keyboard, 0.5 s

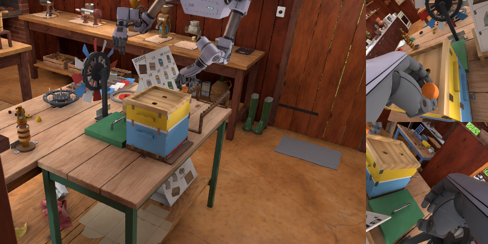R -297 555 1899, 0 99 -10, 2 -10 -99, 22, tips 15 28 124, 22 65 125, 5 65 125, -11 40 66, -27 37 59. L 61 640 1634, -4 100 0, 100 4 4, 28, tips 15 -26 124, 22 -69 126, 5 -69 125, -12 -42 57, -28 -39 51. Base. Camera 962, 4 46 89, 100 -8 0

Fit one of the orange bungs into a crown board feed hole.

R> x1 L> a95 f12 s65 x15
